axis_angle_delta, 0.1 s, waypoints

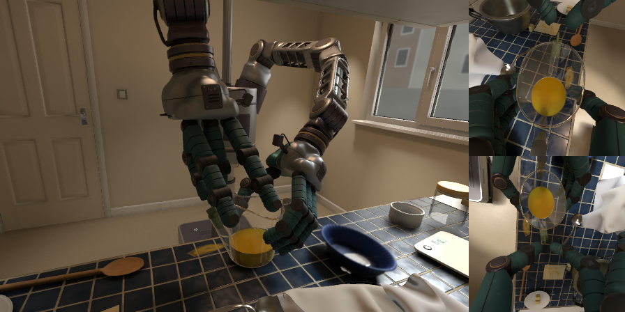R 926 -367 192, 12 10 -99, 98 14 14, 16, tips 0 -25 230, 37 162 209, 0 19 233, -37 162 208. L 912 -242 84, 22 -68 -70, -95 -31 0, 116, tips 0 78 232, 37 -67 234, 0 -66 234, -37 -66 234. Camera 1372 -493 401, -89 36 -28, 36 93 3

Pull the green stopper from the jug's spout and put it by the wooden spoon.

right position: 0.0 0.0 -0.4; rotation: -0.24 -0.83 -0.51 0.2; gripper: 2.6; thumb: 0.0 -0.4 0.1; index: 0.0 0.2 -0.2; middle: 0.0 0.6 0.2; ring: 0.0 0.2 -0.2
left position: 0.0 0.0 0.0; rotation: -0.11 0.34 -0.93 0.6; gripper: 10.7; thumb: 0.0 0.2 0.0; index: 0.0 1.6 0.0; middle: 0.0 0.8 0.0; ring: 0.0 1.6 0.0
